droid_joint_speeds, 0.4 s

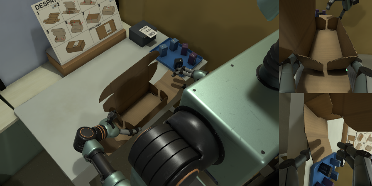R joints -31 21 118 42 -32 -30, 430 -225 74, 76 35 -54, 49 23 84, 61, tips 0 -40 145, 12 38 147, -12 38 146. L joints -5 8 90 71 -80 -1, 414 82 37, 13 -87 -47, -99 -15 0, 115, tips 0 67 146, 12 -66 147, -12 -65 147. Torso joints 716. Base. Camera -22 375 926, 47 -38 -80, -60 -80 3

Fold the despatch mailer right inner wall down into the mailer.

[-0.08, 0.13, 0.19, 0.80, 0.09, -0.70, 0.53, 0.000, 0.000, 0.000, 0.000, 0.000, 0.000, 0.000, 0.000, 0.000, 0.00, 0.00, 0.00, 0.00, 0.00, 0.00, 0.21, 0.000, 0.000, 0.000, 0.000, 0.000, 0.000, 0.000, 0.000, 0.000, 0.000, 0.000, 0.000, 0.000]
